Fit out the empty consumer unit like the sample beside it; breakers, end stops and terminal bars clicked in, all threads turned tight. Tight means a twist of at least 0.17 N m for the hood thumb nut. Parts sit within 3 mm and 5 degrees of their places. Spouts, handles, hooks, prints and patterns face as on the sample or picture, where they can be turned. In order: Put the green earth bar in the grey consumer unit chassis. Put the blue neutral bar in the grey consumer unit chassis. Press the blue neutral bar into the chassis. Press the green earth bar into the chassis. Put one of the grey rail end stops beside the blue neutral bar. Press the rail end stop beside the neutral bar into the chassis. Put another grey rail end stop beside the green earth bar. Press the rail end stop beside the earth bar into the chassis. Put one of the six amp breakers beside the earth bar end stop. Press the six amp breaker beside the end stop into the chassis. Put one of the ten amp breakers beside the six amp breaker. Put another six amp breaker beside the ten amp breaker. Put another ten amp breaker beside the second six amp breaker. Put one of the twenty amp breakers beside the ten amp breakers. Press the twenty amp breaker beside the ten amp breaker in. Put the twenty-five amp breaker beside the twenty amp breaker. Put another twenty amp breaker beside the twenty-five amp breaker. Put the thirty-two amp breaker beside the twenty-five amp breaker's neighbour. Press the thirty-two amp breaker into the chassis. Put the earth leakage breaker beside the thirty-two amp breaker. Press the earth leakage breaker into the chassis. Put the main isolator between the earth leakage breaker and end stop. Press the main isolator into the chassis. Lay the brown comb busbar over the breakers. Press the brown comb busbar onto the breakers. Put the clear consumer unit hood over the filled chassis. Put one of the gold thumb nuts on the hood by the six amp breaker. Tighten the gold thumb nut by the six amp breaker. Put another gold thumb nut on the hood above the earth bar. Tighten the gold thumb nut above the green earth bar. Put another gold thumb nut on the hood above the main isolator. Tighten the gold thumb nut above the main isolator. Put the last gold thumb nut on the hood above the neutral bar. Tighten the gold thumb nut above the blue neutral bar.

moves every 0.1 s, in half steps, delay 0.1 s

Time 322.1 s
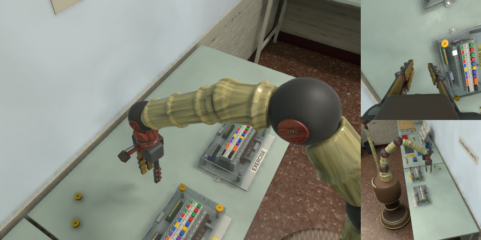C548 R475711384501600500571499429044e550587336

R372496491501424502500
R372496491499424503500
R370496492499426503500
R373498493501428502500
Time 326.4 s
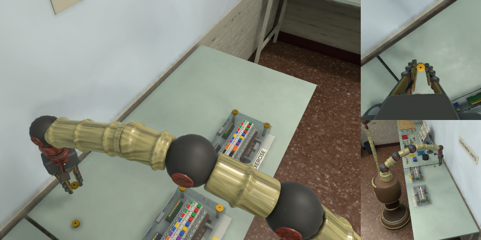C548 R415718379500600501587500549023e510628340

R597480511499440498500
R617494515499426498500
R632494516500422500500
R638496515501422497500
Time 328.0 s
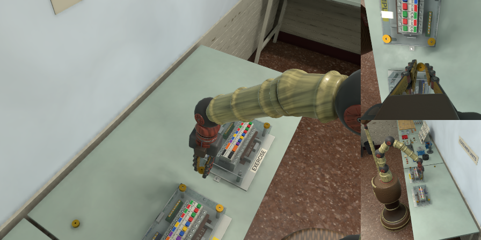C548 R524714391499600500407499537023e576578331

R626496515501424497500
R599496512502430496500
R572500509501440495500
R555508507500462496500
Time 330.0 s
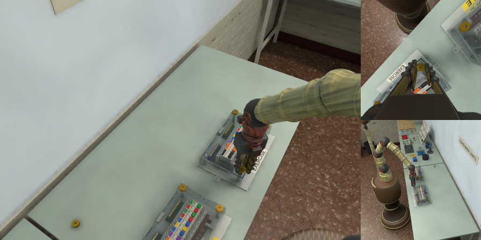C548 R557719394500600500404500472023e590575329

R498514501
R500512500
R501510497
R501508497501508502500
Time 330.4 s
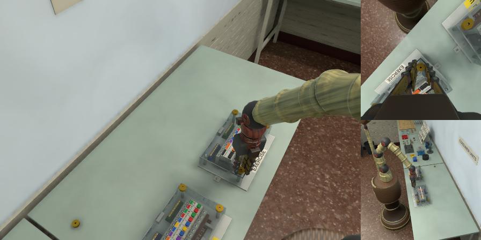C548 R556722395500600500404500472023e588576331

R501504497501546502500
R501500497500588500500
R501500497498608501500
R501500497499612503500
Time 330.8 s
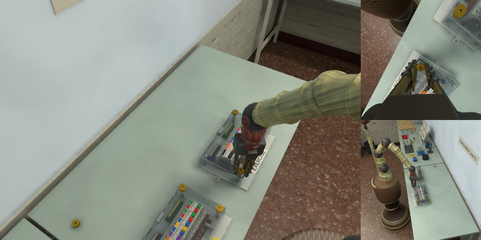C548 R556723395500600500400500505023e588577332

R501500497499612503500
R501500497499612503500
R500500496499614503500
R500498496501614502500
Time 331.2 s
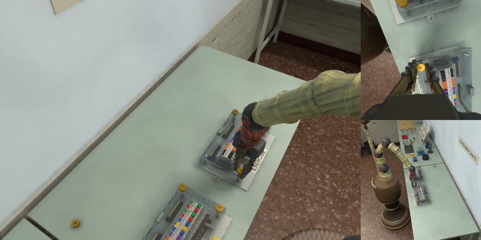C548 R556723395500600500436500577023e588577332

R500498496501612502500
R500498496499612503500
R500498496499612503500
R500498496499612503500
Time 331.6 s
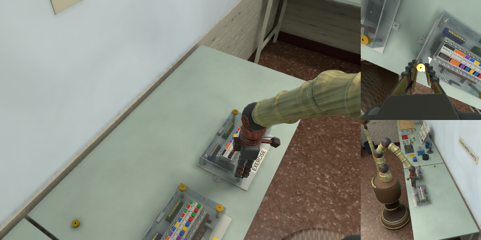C548 R556723395500600500514500599023e588577332

R500498496499614503500
R500498496499614503500
R500498496499612503500
R500498496499612503500
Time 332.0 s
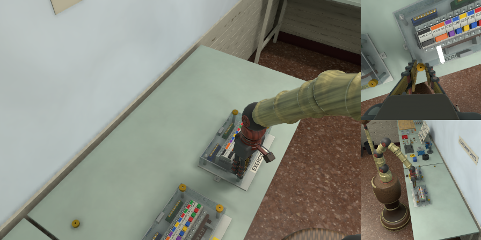C548 R556723395500600500583500556023e588577332

R500498496499612503500
R500498496499612503500
R499498498499614503500
R499498498499614503500
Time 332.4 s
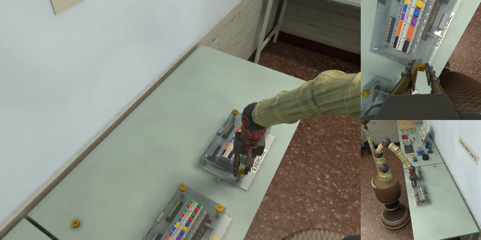C548 R556723395501600500597499477023e588577332

R501498497501612502500
R501498497501612502500
R501498497501612502500
R501498497502612503507
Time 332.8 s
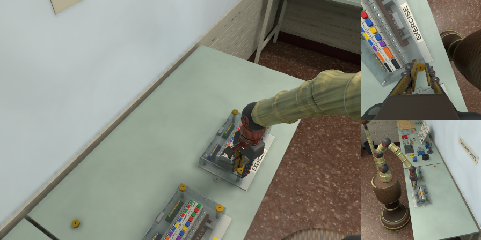C548 R556723395501600500548499412023e587577333

R501498497502612503500
R501498497501612502500
R501498497500612500500
R501498497500604500500
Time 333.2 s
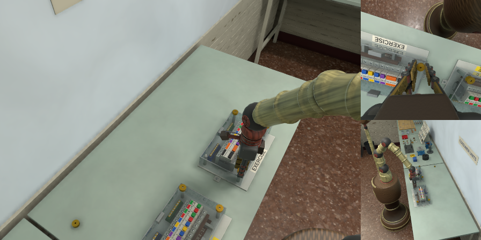C548 R556723395500600500467500406023e588577332

R501498497501566502500
hold
R501498497500504500500
hold
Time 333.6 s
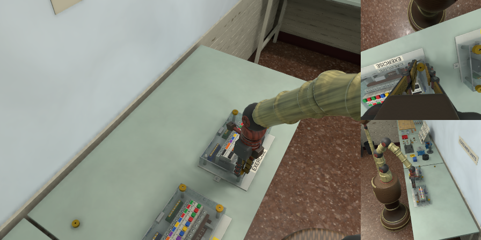C548 R556723395500600500426500433023e588577332

hold
R501498497500498500510
R501498497500494500500
R501498497500494500500
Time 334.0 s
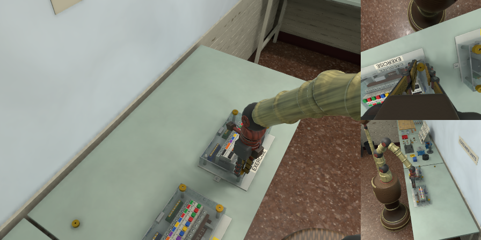C548 R556723395500600500426500433023e588577332

R501498497500488500500
R501498497500450500500
R501496497500410500500
R501496497500394500500
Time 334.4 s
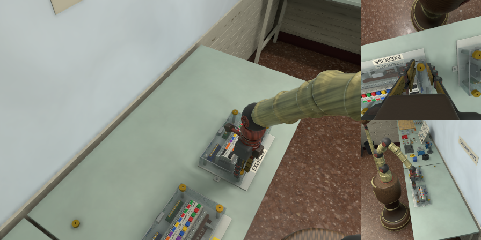C548 R556724395500600500439500421033e588577333

R503496498500390500500
R503496498500388500500
R501496497502388499500
R501498497502390499500
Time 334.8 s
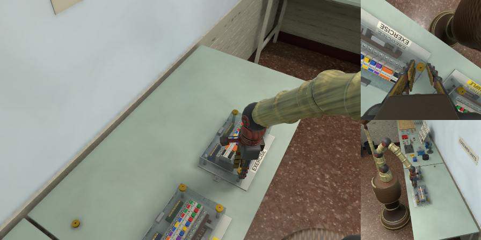C548 R556723395500600500515500401033e588577333

R501498497500390500500
R501496497500388500500
R502496499500388500500
R503498498502390499500
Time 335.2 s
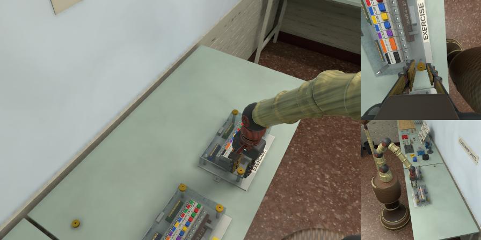C548 R556723395500600500583500444033e588577332

R502498496502390499500
R501496497501388497500
R501496497499388498500
R501496497500390500500
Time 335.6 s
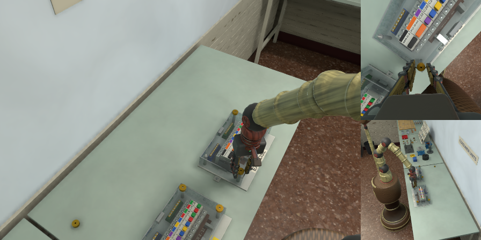C548 R556723395500600500597500524033e588577332

R502498499500390500500
R502498499502388499500
R501498497502388499500
R501496497502390499500
